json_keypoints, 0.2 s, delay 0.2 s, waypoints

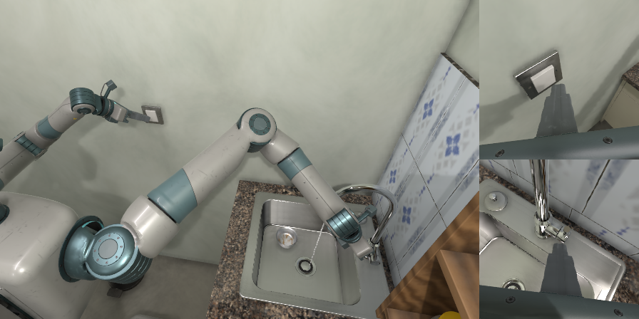R 365 -867 135, 25 -51 -82, -90 -44 0, 0. L 685 0 352, 67 -39 -64, -51 -86 0, 0. Camera -175 -542 949, 74 13 -66, 17 -99 0
{"right": {"points": [335.0, -805.6, 234.0, 373.7, -863.0, 135.4, 355.7, -871.7, 135.5]}, "left": {"points": [605.3, 46.4, 428.5, 680.1, -9.1, 352.1, 690.3, 8.2, 352.2]}}

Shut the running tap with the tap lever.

{"right": {"points": [334.2, -831.2, 238.4, 373.1, -888.9, 140.1, 355.1, -897.6, 140.2]}, "left": {"points": [604.8, 46.8, 428.5, 679.4, -8.8, 352.1, 689.8, 8.7, 352.2]}}
